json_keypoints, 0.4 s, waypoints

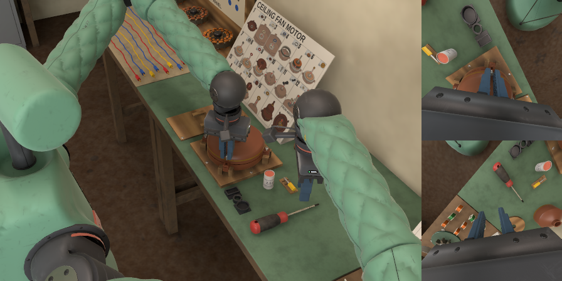R 574 -196 199, 0 0 -100, 52 86 0, 30. L 544 88 88, 0 1 -100, -69 72 0, 8. Camera 59 -757 963, 35 68 -65, 89 -46 -1
{"right": {"points": [574.5, -196.0, 318.6, 561.6, -216.9, 198.5, 587.2, -174.4, 198.6]}, "left": {"points": [543.9, 87.5, 208.5, 534.7, 98.4, 88.5, 554.2, 78.2, 88.4]}}

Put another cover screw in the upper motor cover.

{"right": {"points": [574.3, -195.8, 318.6, 561.4, -216.9, 198.6, 587.0, -174.3, 198.7]}, "left": {"points": [545.4, 91.6, 190.4, 536.0, 101.3, 70.4, 554.6, 82.0, 70.4]}}
